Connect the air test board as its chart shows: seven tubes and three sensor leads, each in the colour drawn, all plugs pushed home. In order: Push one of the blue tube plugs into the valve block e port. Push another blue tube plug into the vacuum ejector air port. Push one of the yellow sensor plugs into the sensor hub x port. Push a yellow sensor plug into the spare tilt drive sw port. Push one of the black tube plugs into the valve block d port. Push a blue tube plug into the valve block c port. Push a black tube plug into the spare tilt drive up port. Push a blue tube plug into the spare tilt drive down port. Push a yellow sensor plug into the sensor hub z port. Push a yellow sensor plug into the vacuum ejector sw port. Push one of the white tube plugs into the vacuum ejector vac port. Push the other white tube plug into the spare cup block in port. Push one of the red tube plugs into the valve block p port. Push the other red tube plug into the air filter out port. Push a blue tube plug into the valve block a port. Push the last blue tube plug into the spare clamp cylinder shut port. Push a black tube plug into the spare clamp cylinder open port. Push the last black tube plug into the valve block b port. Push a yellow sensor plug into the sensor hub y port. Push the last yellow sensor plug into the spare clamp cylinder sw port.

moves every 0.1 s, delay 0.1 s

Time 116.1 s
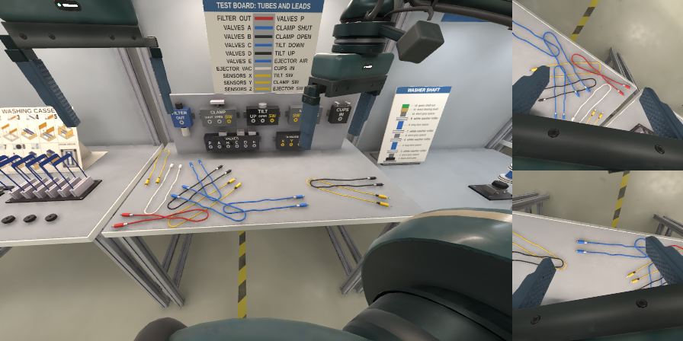C536 R535538321499600500411499455110e604501296 L454525312500600500411500454110e420484246 E474537

hold
R500498500 L500498500
R500493500e500493500 L500493500e500493500
R500485500e500485500 L500485500e500484500
R500478500e500479500 L500478500e500479500
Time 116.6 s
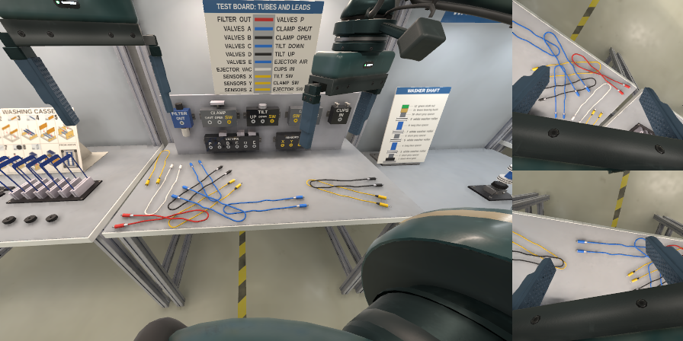C536 R535538321499600500411499455110e604502296 L454524312500600500411500454110e420485246 E474537

R500474500e499477499 L500474500e501478500
R500475500e499477499 L500475500e501478500
R500478500e500478500 L500478500e500478500
R500479500e500478500 L500478500e500478500
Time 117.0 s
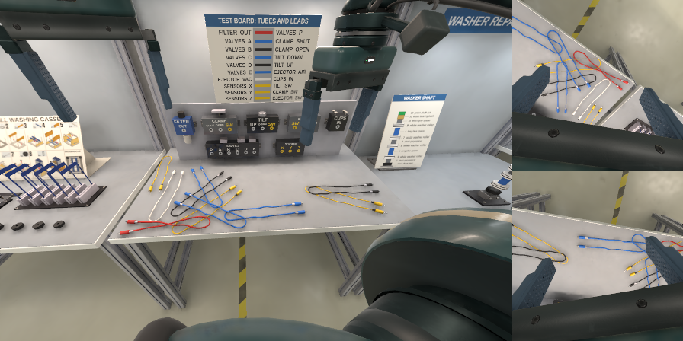C536 R535537321499600500411499455110e604501296 L454523312500600500411500454110e420485247 E474537

R500479500e500479500 L500479500e500479500
R500480500e500480500 L500480500e500480500
R500480500e500480500 L500481500e500480500
R500481500e500480500 L500480500e500480500
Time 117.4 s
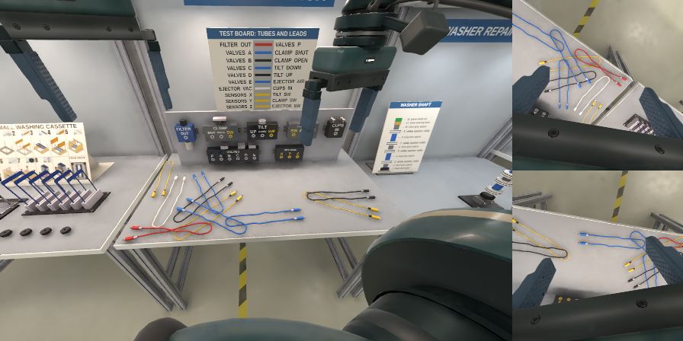C536 R535537321499600500411499455110e604501296 L454523312500600500411500454110e420485247 E474537

R500480500e500480500 L500480500e500480500
R500481500e500481500 L500482500e499480500
R500486500e502482501 L500486500e498480500
R500494500 L500493500e498488500
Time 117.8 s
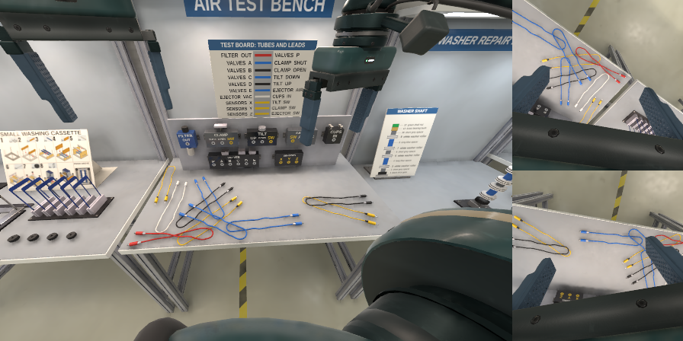C536 R535538321499600500411499455110e604500296 L454524312500600500411500454110e420484247 E474537

hold
hold
hold
hold
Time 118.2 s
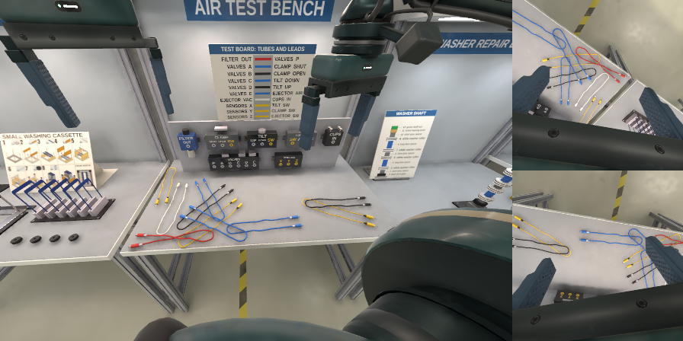C536 R535539321499600500411499455110e605501296 L454525312500600500411500454110e420484246 E474537

hold
hold
L502501501500499498500
L505502502501498495500
L507502502502496492500
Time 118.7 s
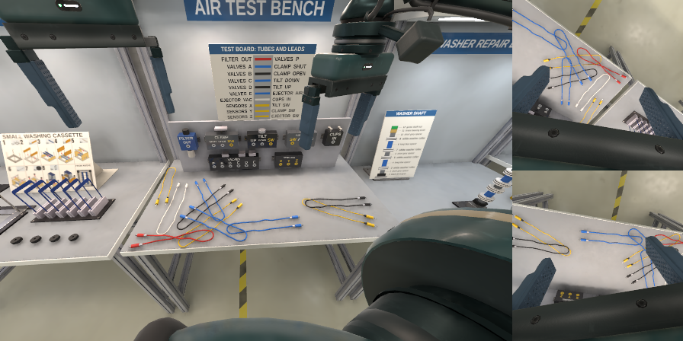C536 R535538321499600500411499455110e604501296 L454525312502600500412502453110e419484247 E474537

L509502503502495489500e492502496
L513502504502493486500e491502496
L516500504502491483500e488504496
L518498505501490480500e485506496
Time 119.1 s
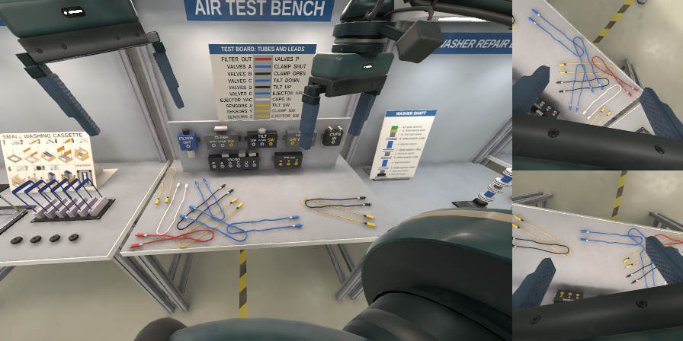C536 R535538321499600500411499455110e604501296 L459526314519598504418519446110e416485245 E474537

L518496506501488477500e483507495
L519492507500485475500e481508493
L519487508498482472500e479510492
L518482509497480469500e478511491
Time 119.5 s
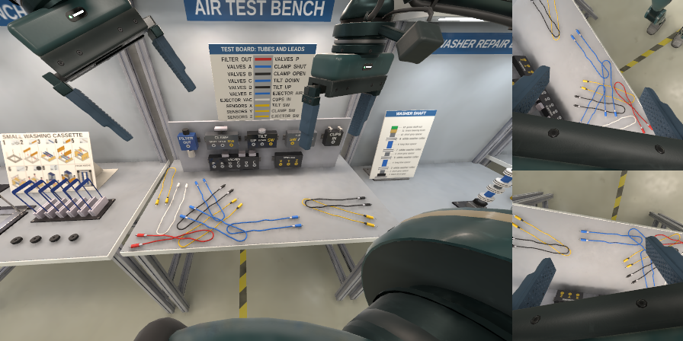C536 R535539321499600500411499455110e605501296 L468523317554583514446547430110e407489242 E474537

L514477511495478466500e477513489
L507471514492476464500e477514488
L499468517489475462500e476515488
L491465519487473460500e476517486
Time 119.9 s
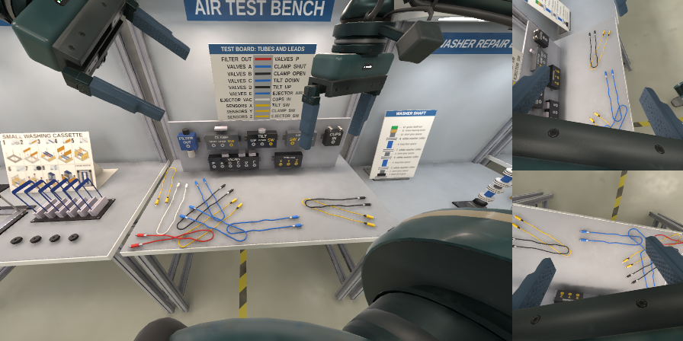C536 R535538321499600500411499455110e604501296 L472513322579554529494554416110e400493239 E474537

R500500500 L480465521484472458500e476519484
L468468524481471456500e476520482
L455474525478470454500e477520481
L444483525476470453500e478522479
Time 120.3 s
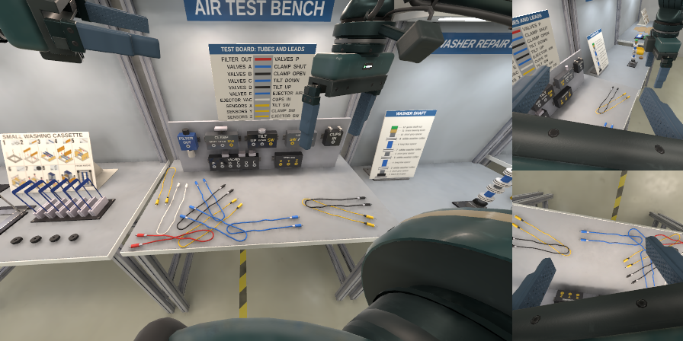C536 R535538321499600500411499455110e605501296 L458498332580508560560507420110e388503230 E474537

L434495523474470452500e479523478
L427509519472470451500e481523477
L423524513471470451500
L422540505470470451500
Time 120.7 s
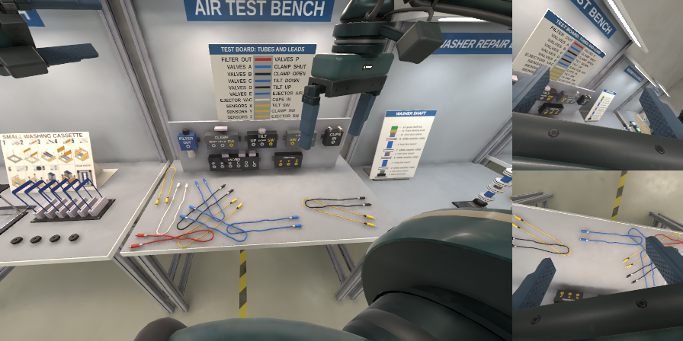C536 R535538321499600500411499455110e605501296 L428502340543492590565434463110e380512220 E474537

L425554496469470451500
L431567485468471452500
L441577473467471454500
L449579462467471457500e493523470
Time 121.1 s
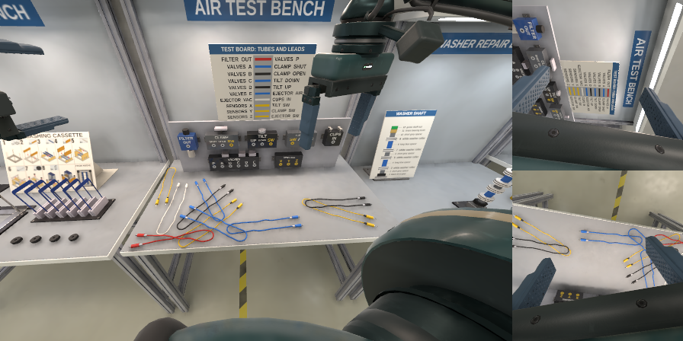C536 R535538321499600500411499455110e605501296 L399529333504521598505402520110e375522208 E474537

L448565451472472465500e495526465
L447552443477476474500e498527458
L452549438479482480500e501531456
L462552435480486483500e506529456
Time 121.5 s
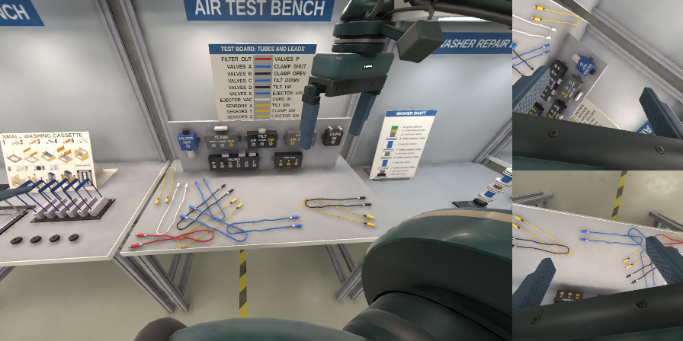C536 R535539321499600500411499455110e605501296 L379554309488556582454424545110e374535191 E474537

L471550434480489484500e510524457
L481544433481491485500
L488538433482493486500
L494532435484494487500e517512462
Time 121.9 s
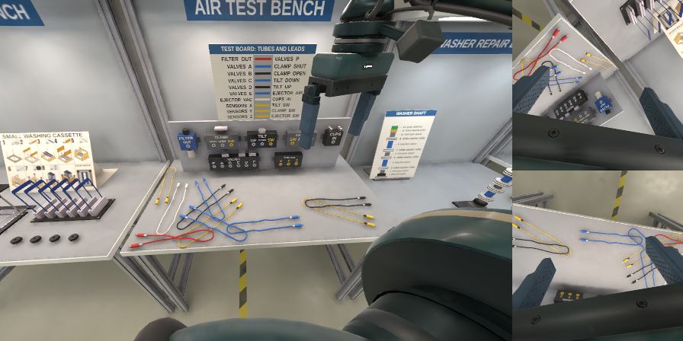C536 R535538321499600500411499455110e604501296 L371571284493576565433448553110e378542177 E474537

L499526438485496487500e519506465
L504521442486497488500e519503468
L507516446488498489500e519502473
L508512451489498491500e519500475
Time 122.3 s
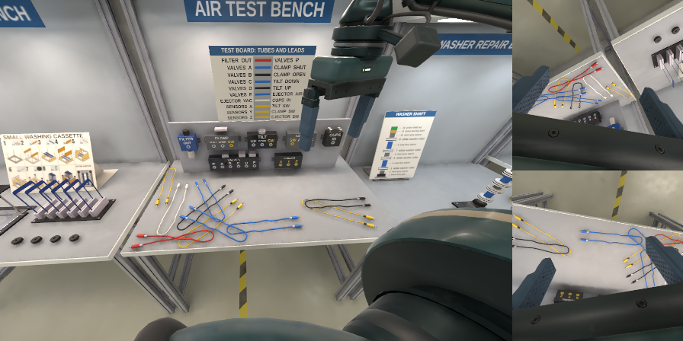C536 R535539321499600500411499455110e605501296 L373583255507589545421477557110e388546159 E474537

L508507457491499492500e517498480
L509505462492500493500e516497482
L509503468493500493500e514498485
L508501474495500494500e512497488
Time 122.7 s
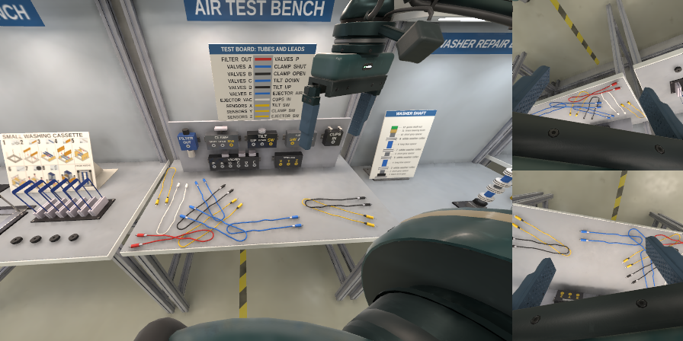C536 R535538321499600500411499455110e604501296 L377585240516592536419491558110e394546152 E474537

L506500480496500496500e510497490
L505501485497500497500e507496493
L503501491498500498500e504497497
L501500496e502499498
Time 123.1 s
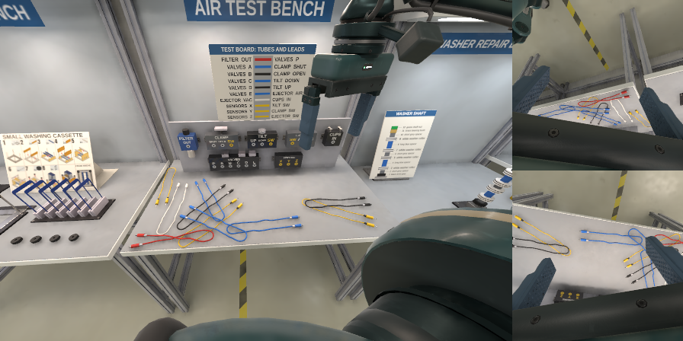C536 R535538321499600500411499455110e604501296 L380585232521593531418499558110e399544148 E474537

Le500501501
hold
hold
hold
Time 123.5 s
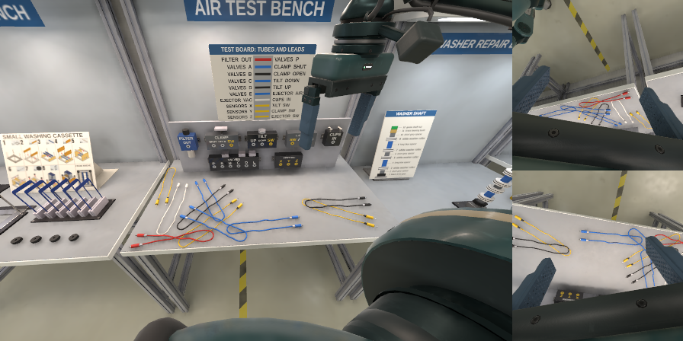C536 R535539321499600500411499455110e604501296 L380585232522593531418500558110e399545147 E474537

hold
R498500498499501502500
R494500496498502504500
R491500494496503506500e502500497
R487500491495504509500e503499494
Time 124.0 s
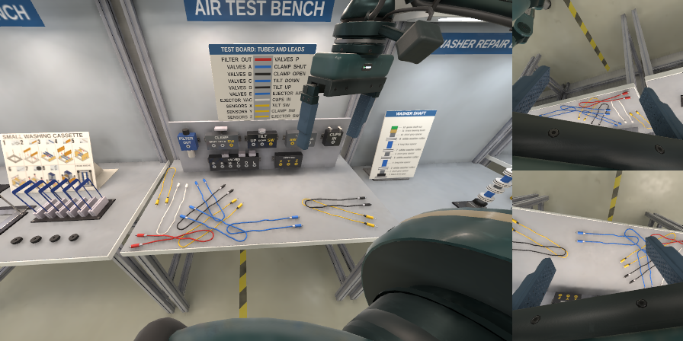C536 R533539320494600496410493457110e605501296 L380585232522593531418500558110e399545147 E474537

R483499489494505512500e504500493
R479497487492507515500e505501493
R476494486489509517500e506501492
R473490486487512520500e507502491
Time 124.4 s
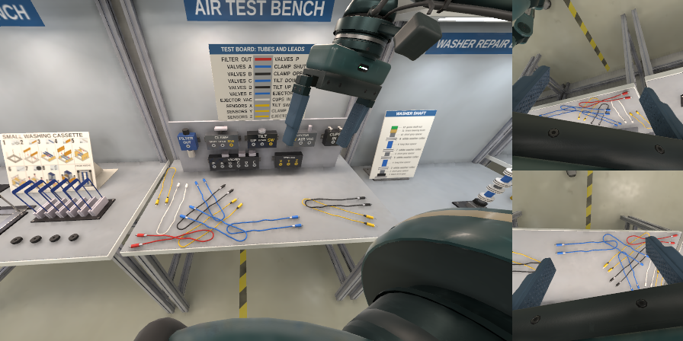C536 R526538315477596488409474467110e606501293 L380585232522593531418500558110e399545148 E474537

R470485486485514522500e508503490
R468479488484516524500e508503489
R468472491481519526500e509504488
R469464497478521527500e510505487
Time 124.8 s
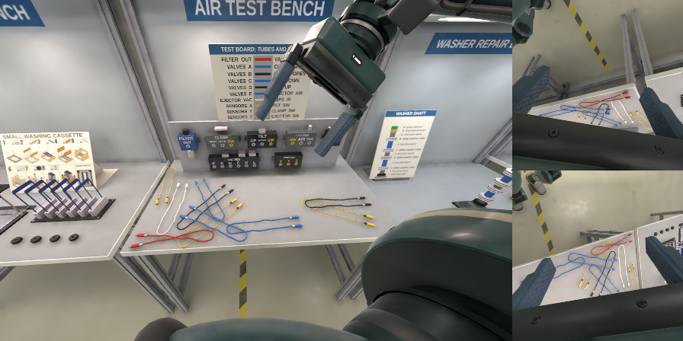C536 R512529309439575475422437501110e610502288 L380585232522593531418500558110e399545147 E474537

R472457504476523528500e510506487
R477452513474526530500e510508487
R485448523470528531500e511509486
R495447534467529531500e511510486
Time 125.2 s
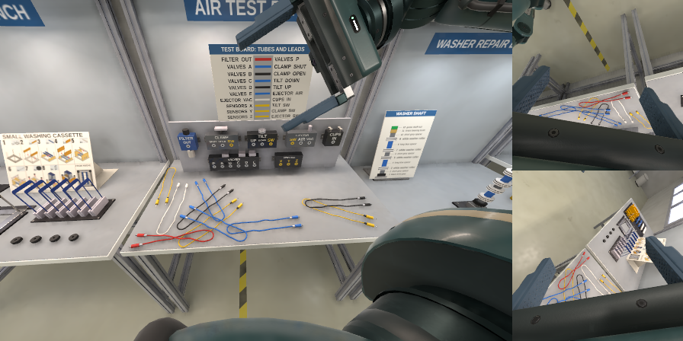C536 R502509314407533483463424553110e615505282 L380585232522593531418500558110e399545148 E474537

R506450544464530531500e511511487
R518456553462531531500e511513487
R531466560459531531500e511514487
R542481565456531531500e510515488
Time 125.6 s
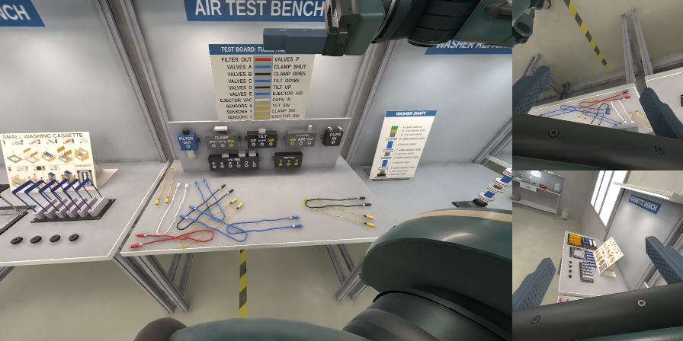C536 R508490336403491522523464590110e619509277 L380585232522593531418500558110e399545148 E474537

R550498566454531530500e510515488
R556517562452529529500
R558536554451528528500e509517490
R556553543449526527500e509519492
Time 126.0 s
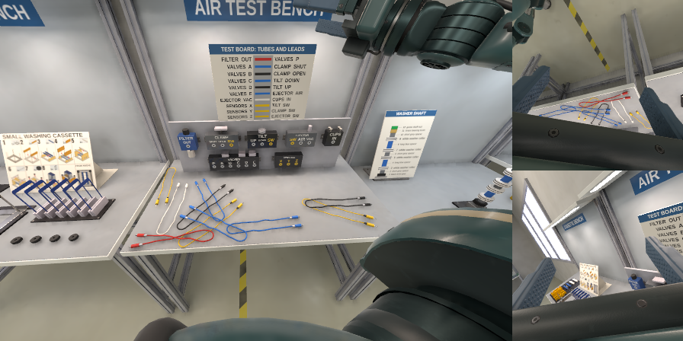C536 R531496362429488569559543568110e623516272 L380585232522593531418500558110e399545147 E474537

R551567529448524524500e507518493
R545576514448522522500e506518493
R539581501449520520500e506519494
R536581490452520517500e506519494
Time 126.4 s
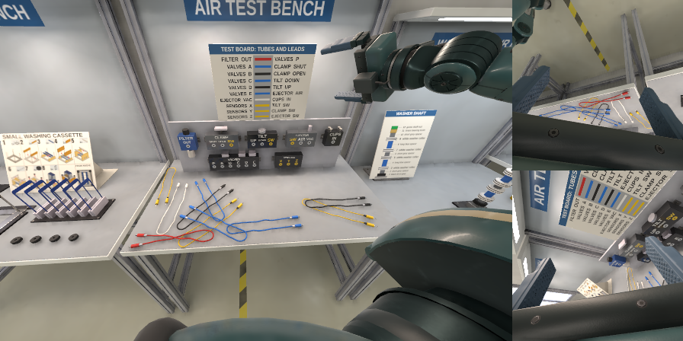C536 R550527369452530583548587496110e626524268 L380585232522593531418500558110e399545148 E474537

R535577482455519514500e505518493
R533569477459518511500e504519495
R530561473462517509500e504517494
R524555470465515508500e503517496
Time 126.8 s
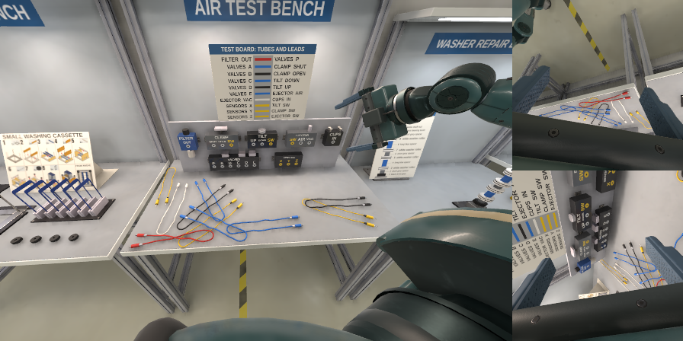C536 R562554361463565566527576441110e628530266 L380585232522593531418500558110e399545148 E474537

R519548468468512507500e502518498
R513541467471510506500e502517498
R509535466473508505500e501514499
R506529467475507504500e501512499
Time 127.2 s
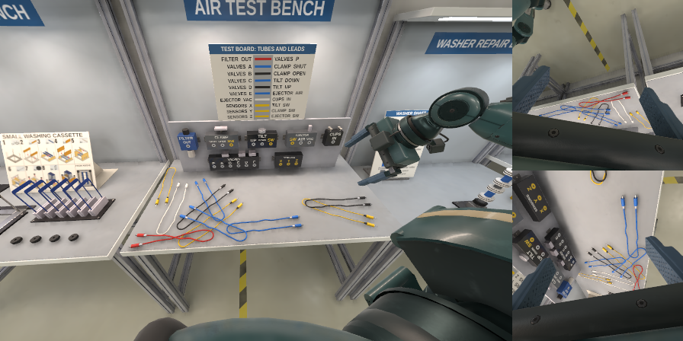C536 R570574346465587534507538408110e629539264 L380585232522593531418500558110e399545147 E474537

R504524470478505503500e501512500
R503519473481504502500e500511502
R502514477484503502500e501509500
R501510481487502502500e500506501
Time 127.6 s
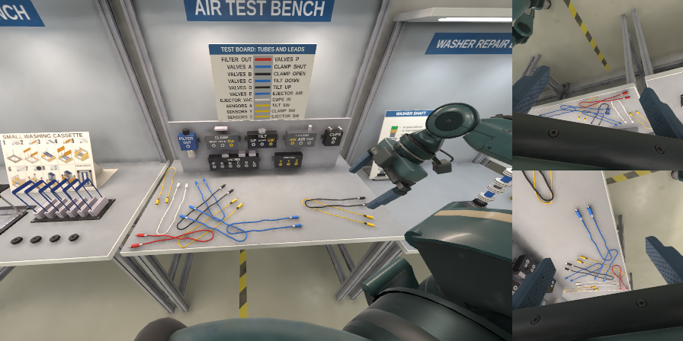C536 R572583334464593510499511401110e629543263 L380585232522593531418500558110e399545147 E474537

R500507486490501501500e499506501
R500505491494500501500
R500503495497500501500
R500501498
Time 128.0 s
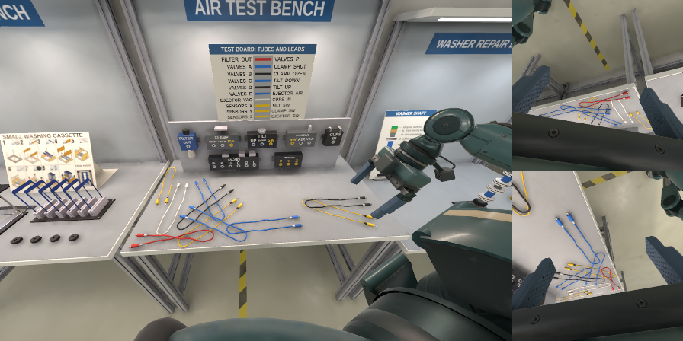C536 R572585330462593501498501400110e629545264 L380585232522593531418500558110e399545147 E474537

hold
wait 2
B504500497
B513500489
L500500501 B526500479
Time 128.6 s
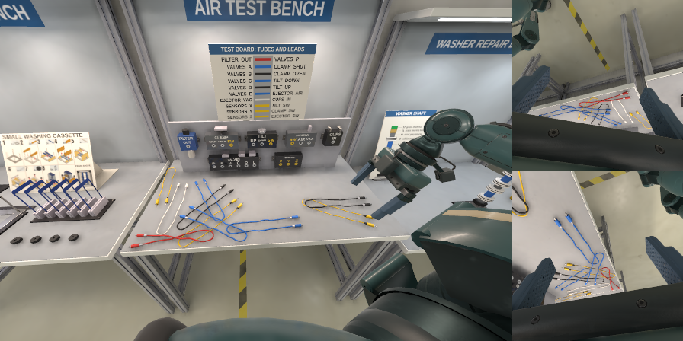C536 R572585330462593501498500400110e629545264 L380585232521593531418500558110e398545150 E474537

B538500469
B549499461
B557498455
B562498450
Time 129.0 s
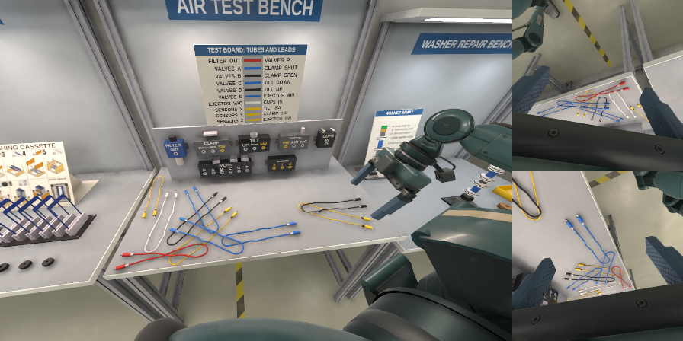C536 R572585330462593501498501400110e628545264 L380585232521593531418500558110e397545153 E474537

B565498447
B566498447
B565498448
B561498451
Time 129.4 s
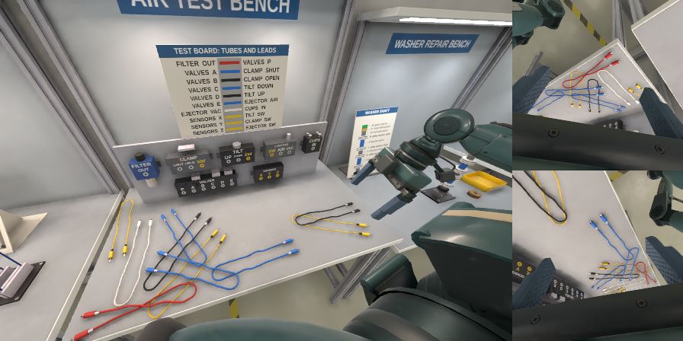C536 R572585330462593501498500400110e628545264 L380585232522593531418500558110e397545153 E474537

B554498456
B545498464
B534499472
B523500481
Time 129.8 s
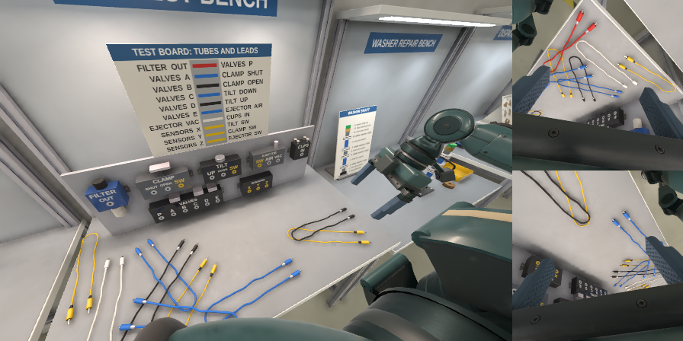C537 R572585329462593501498500400110e629545263 L380585232522593530418500558110e398545149 E474537

B511500491
hold
hold
hold
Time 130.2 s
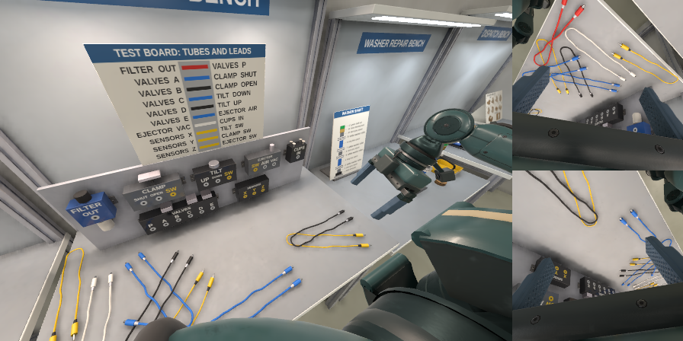C536 R572585330462593501498500400110e629545263 L380585232522593531418500558110e400545147 E474537

hold
hold
hold
hold
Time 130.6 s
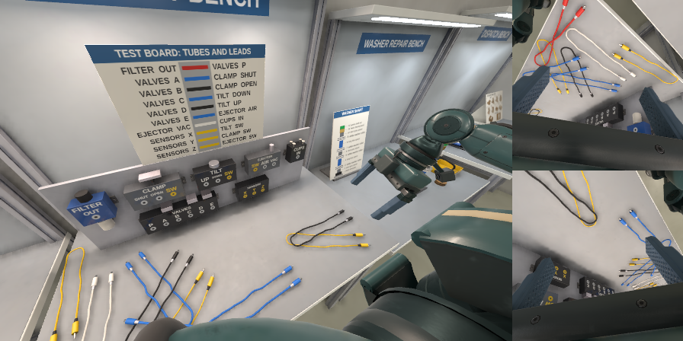C536 R572585330462593501498500400110e629545263 L380585232522593531418500558110e399545147 E474537

E506502
E526509
E556520
E580528
E585530
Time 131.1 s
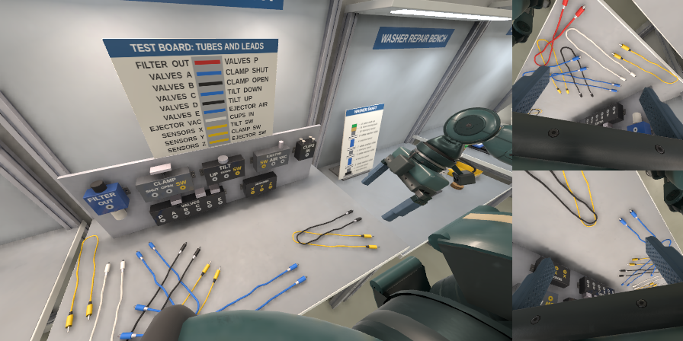C539 R585584320463593506485500401110e633544247 L382584248525593528427500568110e390544162 E481539

E566523
hold
hold
hold
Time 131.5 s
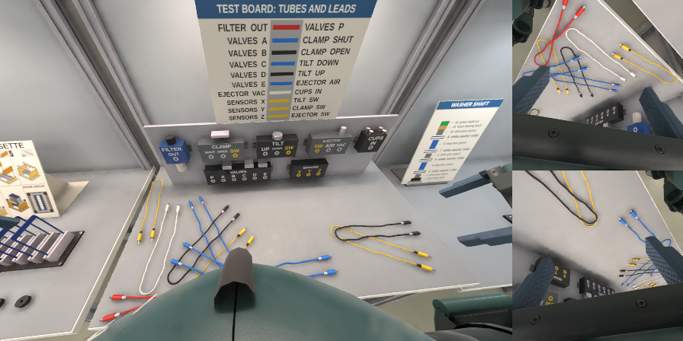C544 R606582296466593516459500409110e633542213 L391582280532593520447500585110e376542195 E496545

hold
hold
hold
R498500500500500500460
R491500503500500500460
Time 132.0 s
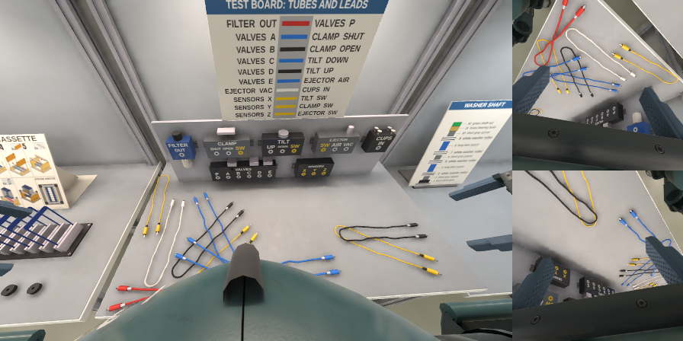C545 R607582295466593516458500409105e633542211 L392582281532593520448500586110e376542196 E497545

R480501506500500500460
R462501512500500501460
R446502516500500501460
R436504518499499502460
